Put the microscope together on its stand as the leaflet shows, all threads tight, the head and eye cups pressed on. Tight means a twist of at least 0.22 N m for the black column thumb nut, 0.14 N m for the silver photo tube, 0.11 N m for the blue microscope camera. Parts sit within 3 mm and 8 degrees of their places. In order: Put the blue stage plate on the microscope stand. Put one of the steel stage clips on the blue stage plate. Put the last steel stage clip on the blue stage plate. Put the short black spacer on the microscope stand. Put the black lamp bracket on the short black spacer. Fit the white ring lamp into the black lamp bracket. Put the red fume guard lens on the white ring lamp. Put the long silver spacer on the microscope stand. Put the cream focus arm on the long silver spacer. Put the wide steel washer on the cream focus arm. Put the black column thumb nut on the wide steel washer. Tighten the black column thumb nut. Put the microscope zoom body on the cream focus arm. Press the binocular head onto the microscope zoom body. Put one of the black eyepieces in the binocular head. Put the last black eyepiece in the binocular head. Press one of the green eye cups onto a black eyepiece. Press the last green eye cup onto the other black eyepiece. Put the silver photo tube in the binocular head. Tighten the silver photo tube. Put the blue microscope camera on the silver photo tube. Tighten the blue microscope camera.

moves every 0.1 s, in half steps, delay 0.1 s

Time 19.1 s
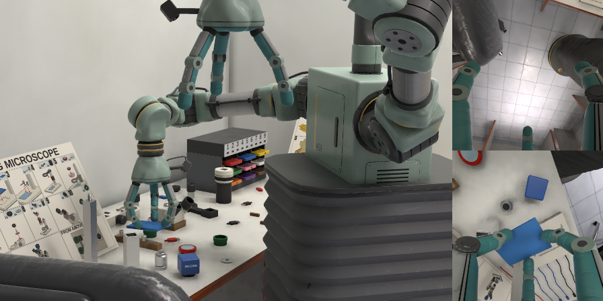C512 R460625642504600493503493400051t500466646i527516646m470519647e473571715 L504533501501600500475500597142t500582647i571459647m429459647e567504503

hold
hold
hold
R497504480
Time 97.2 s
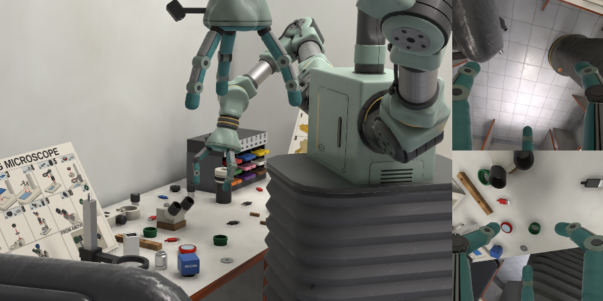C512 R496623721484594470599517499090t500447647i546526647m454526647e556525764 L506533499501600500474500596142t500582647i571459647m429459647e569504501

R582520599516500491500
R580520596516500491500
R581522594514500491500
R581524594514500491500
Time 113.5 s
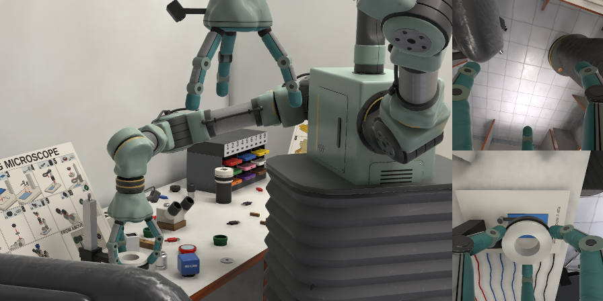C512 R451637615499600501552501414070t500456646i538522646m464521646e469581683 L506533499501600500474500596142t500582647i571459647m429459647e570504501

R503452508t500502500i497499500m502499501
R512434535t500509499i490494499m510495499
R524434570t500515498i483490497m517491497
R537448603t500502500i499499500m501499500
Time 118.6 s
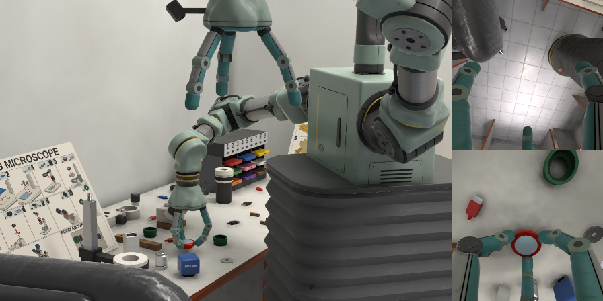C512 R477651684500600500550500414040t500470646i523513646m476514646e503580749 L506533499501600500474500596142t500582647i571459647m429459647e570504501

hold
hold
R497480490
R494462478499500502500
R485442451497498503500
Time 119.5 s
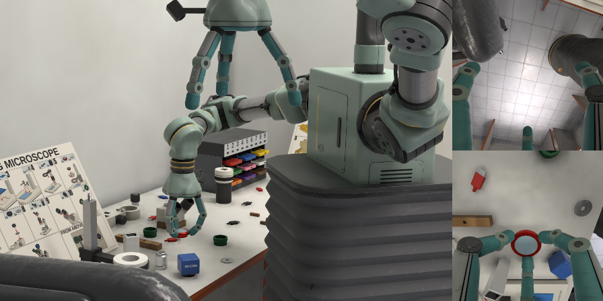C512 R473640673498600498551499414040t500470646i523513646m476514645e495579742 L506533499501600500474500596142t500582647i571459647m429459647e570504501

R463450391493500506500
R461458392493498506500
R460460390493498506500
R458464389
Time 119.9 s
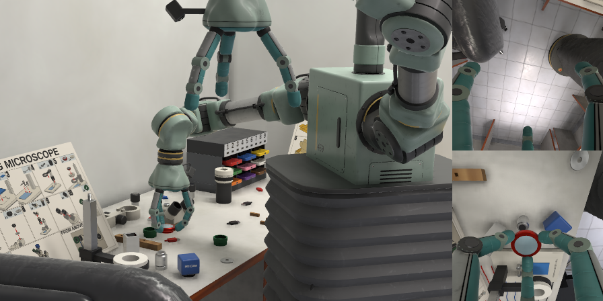C512 R466631653495600494551498414040t500470646i523513646m476514645e482580725 L506533499501600500474500596142t500582647i571459647m429459647e570504501

R459464387496500505500
R459468387
R462474388
R468486401
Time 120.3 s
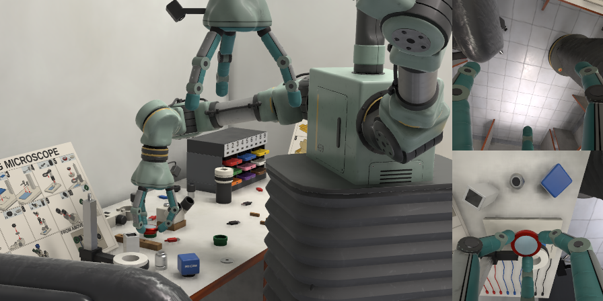C512 R458625633493599492552497414040t500470646i523513646m476514645e472578706 L506533499501600500474500596142t500582647i571459647m429459647e570504501

R473498421
R481508445
R487516463
R495514481
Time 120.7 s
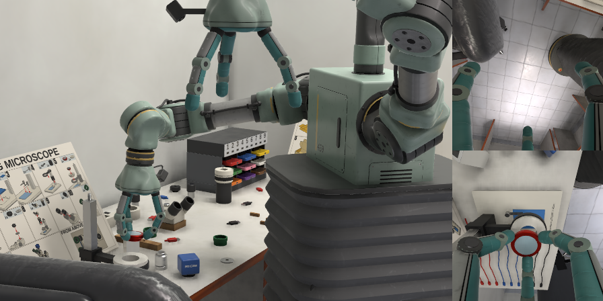C512 R453624617493599492552497414040t500470646i523513646m476514645e468576690 L506533499501600500474500596142t500582647i571459647m429459647e570504501

hold
hold
Ri487492494m513491494
hold
hold
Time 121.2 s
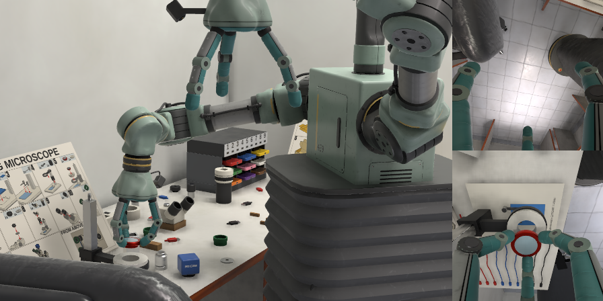C512 R452626614492599492552497414040t500470646i523513645m476514645e468578688 L506533499501600500474500596142t500582647i571459647m429459647e570504501

hold
R500498504
hold
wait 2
R502514505
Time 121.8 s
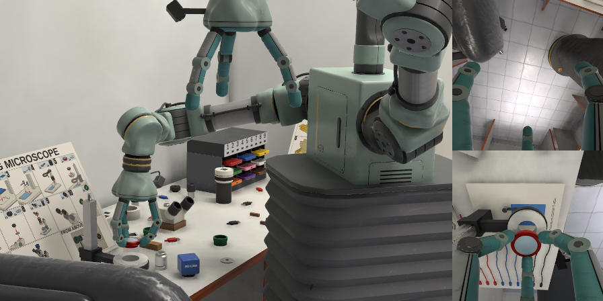C512 R452627614492599492552497415040t500470646i523513645m476513645e469578688 L506533499501600500474500596142t500582647i571459647m429459647e570504501

R502528505497500501500
R502536505
R503528503
R501518503
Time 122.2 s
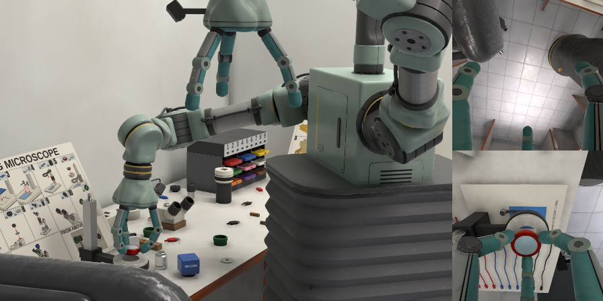C512 R452631615492599491552496415040t500470646i523513645m476513645e469581689 L506533499501600500474500596142t500582647i571459647m429459647e570504501

R503510503
R504504506
R506500507
R505498509503500499500
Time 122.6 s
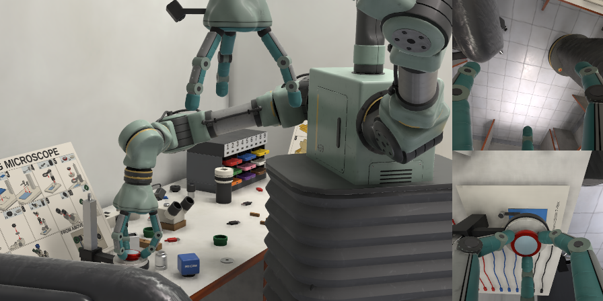C512 R452634615492599491552496415040t500470646i523513645m476513645e470583689 L506533499501600500474500596142t500582647i571459647m429459647e570504501

R503498508505500498500
R502500505509500495500
R500502500511500494500
R501502498514500492500
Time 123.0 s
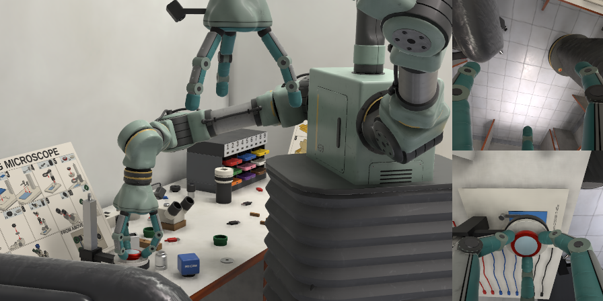C512 R452634616494600494552498415040t500470646i522513645m475514646e470582689 L506533499501600500473500596142t500582647i571459647m429459647e570504501

R501500498514500492500
R501500498
R501500498505500498500
R500500500
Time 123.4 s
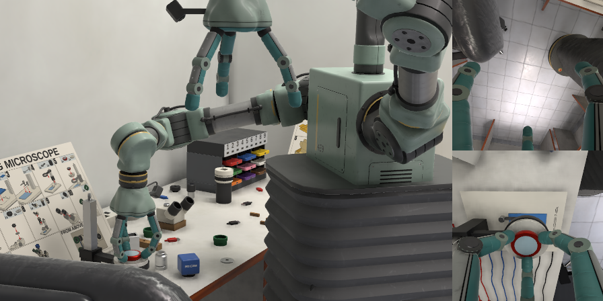C512 R452635615498600501552502415040t500470646i522513645m475513646e468579683 L506533499501600500474500596142t500582647i571459647m429459647e570504501

hold
hold
Rt500509497i491494497m511493496
R501500503t500503499i497498499m504498499
Rt500499500i501500500m499500500
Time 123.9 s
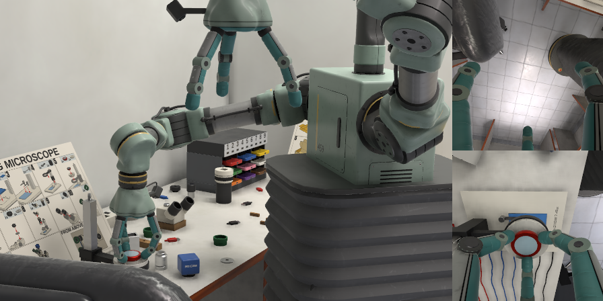C512 R452635615498600502552503415040t500470646i523513645m475513645e468579683 L506533499501600500474500596142t500582647i571459647m429459647e570504501

R501496503t500498500i502501500m498501500
R503478503t500497500i503502500m497502500
R503456508t500500499i500501500m499500500
R500438528t500496500i505503500m496502500
R496434554i506503500m496503500
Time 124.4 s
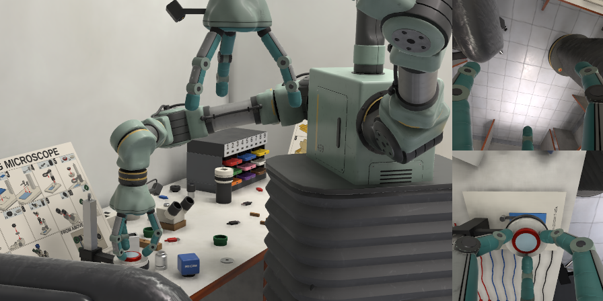C512 R452632615498600502552503415046t500467646i525515646m473515646e468577683 L506533499501600500474500596142t500582647i571459647m429459647e570504501

R488444585498502499500i506503501m496503501
R484458606499504497500i504502501
R484476618499508497500
R483488620499510497500
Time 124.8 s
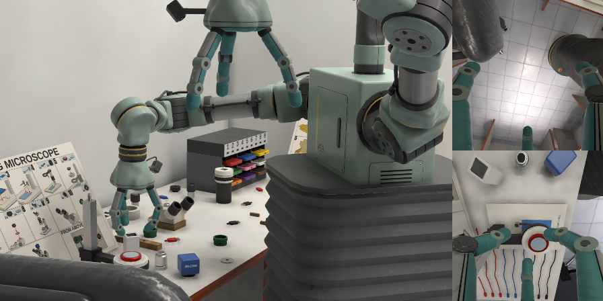C512 R450622627498600501551502414056t500464646i531518646m469518646e468571695 L506533499501600500474500596142t500582647i571459647m429459647e570504501

R485500621499510497500
R485512614501510498500
R488522596501508498500
R492528576500508500500
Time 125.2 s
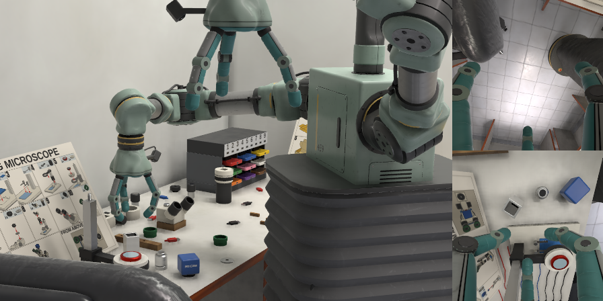C512 R447621649499600501546501411057t500464646i531518647m468518647e474569713 L506533499501600500474500596142t500582647i571459647m429459647e570504501

R493530551498506499500
R496530533500506500500
R499520514
R502510507
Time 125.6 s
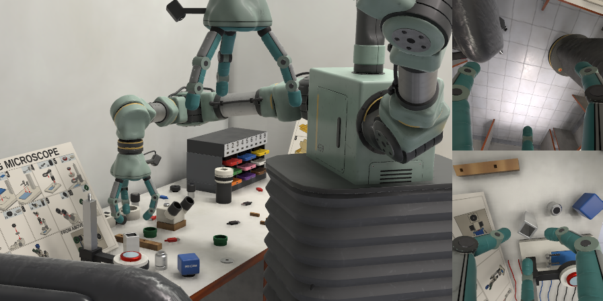C512 R445627659500600500542500409057t500464646i531518647m468518647e478572722 L506533499501600500474500596142t500582647i571459647m429459647e570504501

R501500503500500500500
R502498501
hold
hold
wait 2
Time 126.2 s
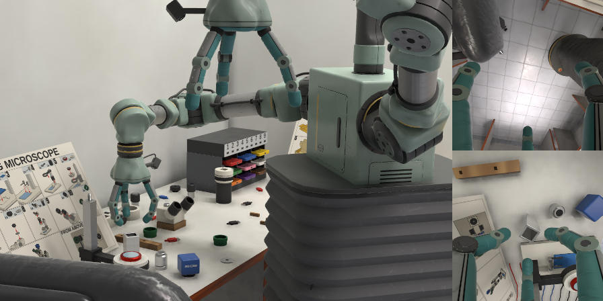C512 R445629660500600501541501409057t500464646i531518647m468518647e478573722 L506533499501600500474500596142t500582647i571459647m429459647e570504501

R503498499
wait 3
R502522501
R501546503500502500500
R501562503
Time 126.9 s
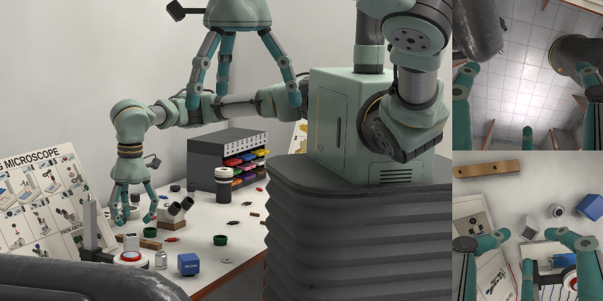C512 R445629660500600501541501409057t500464646i531518647m468518647e478573722 L506533499501600500474500596142t500582647i571459647m429459647e570504501

R501558503
R501548503t500503500i495497499m505497499
R501536503t500502500i497498500m503499500
R502520501t500502500i497498499m504498499
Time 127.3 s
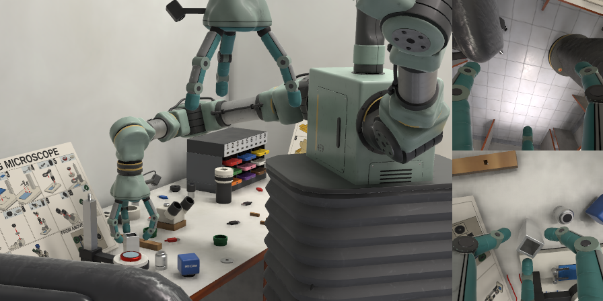C512 R445640660500600501540501409056t500464646i531518646m469518646e480580721 L506533499501600500474500596142t500582647i571459647m429459647e570504501

R502508501t500506499i492495498m508496498
Rt500504500i497498500m503498500
Rt500504501i498499501m502499501
R501496503t500503501i498499501m502499501
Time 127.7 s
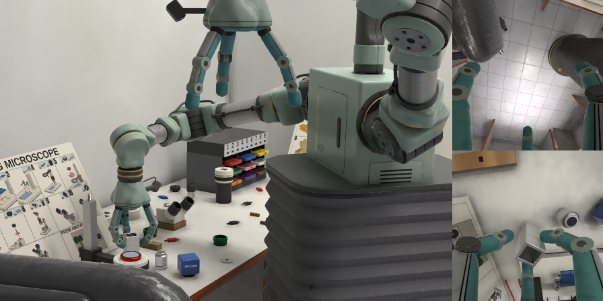C512 R445643660500600501541501409042t500469646i524514645m476514645e480581721 L506533499501600500474500596142t500582647i571459647m429459647e570504501

Rt500504501
Rt500505500i496498500m504498500
Rt500505500i496498500m504498500
Rt500506500i501500500m499500500
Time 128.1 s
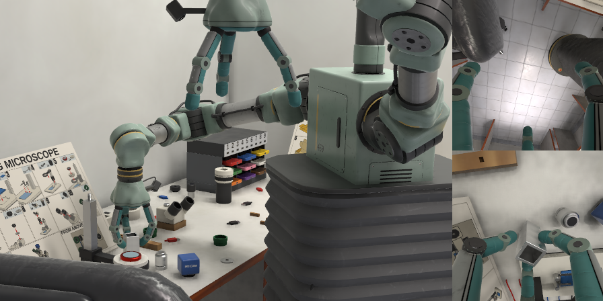C512 R445643660500600501541501409037t500474647i523513646m477513647e480581721 L506533499501600500474500596142t500582647i571459647m429459647e570504501

Rt500502499i498499499m502499499
Rt500505498i492496497m508496497
R502496501t500508496i485492494m515492494
R502492501t500511495i482490492m518490492
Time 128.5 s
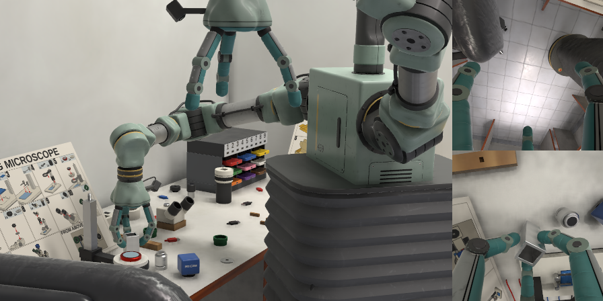C512 R445643660500600501540501409031t500480645i522511646m478512646e480581721 L506533499501600500474500596142t500582647i571459647m429459647e570504501

R502486501
R502478501i483493492
R502472501
R502476501m518493492
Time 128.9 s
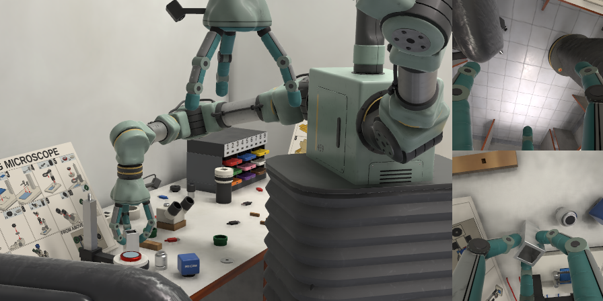C512 R445641660500600501540501409028t500481645i521510646m478510646e480580721 L506533499501600500474500596142t500582647i571459647m429459647e570504501

hold
hold
hold
R503474499499496502500
R501446496499490504500
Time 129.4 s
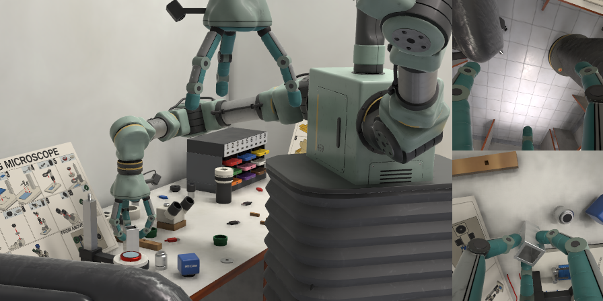C512 R445639660500600501541501409028t500481645i521510646m478510646e479579722 L506533499501600500474500596142t500582647i571459647m429459647e570504501

R499414491498482506500
R494394487498474506500
R491382479499470508500
R488378471499468508500
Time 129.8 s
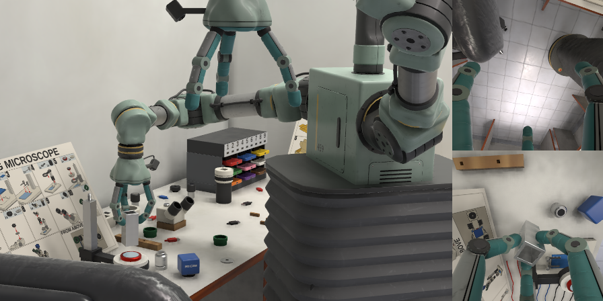C512 R444627659497600500549501413028t500481645i521510646m478510646e478572722 L506533499501600500474500596142t500582647i571459647m429459647e570504501

R484378464501468509500
R481380456501466509500
R476382447501466509500
R472386440501468509500i482494492m518494492
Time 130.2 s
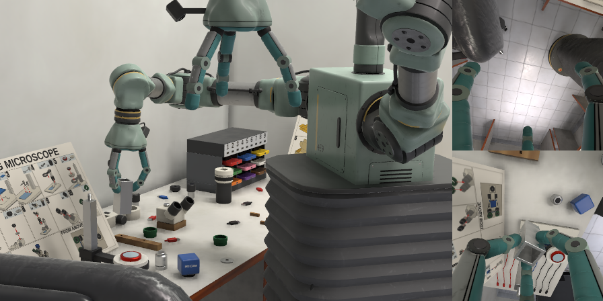C512 R441605653492600498565504425028t500481645i521510646m478510646e474558717 L506533499501600500474500596142t500582647i571459647m429459647e570504501

R470394430503468510500
R469406426503470510500
R469426426503472510500
R473450433501476509500
